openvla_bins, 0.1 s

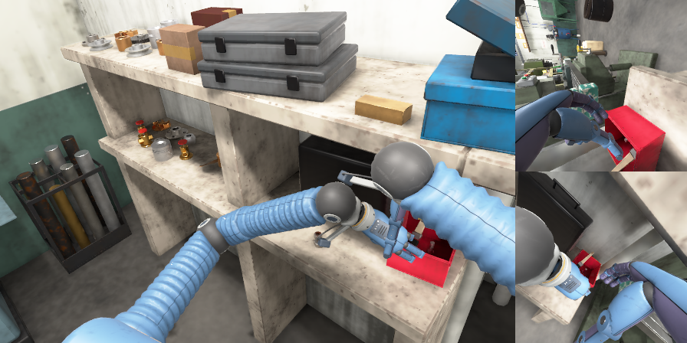R 296 124 700, 10 83 55, 71 -45 54, 116, tips 15 -27 139, 23 111 142, 6 111 142, -11 111 137. L 342 177 863, 54 26 80, -68 -44 59, 55, tips 14 -6 144, 23 -76 143, 6 -76 143, -9 -32 70. Camera 816, -10 -83 -55

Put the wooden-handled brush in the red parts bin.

128 128 128 128 128 128 255 128 128 128 128 128 128 128 128 128 128 128 128 125 130 126 128 128 128 121 128 128 128 128 128 128 128 128 128 128 128 128
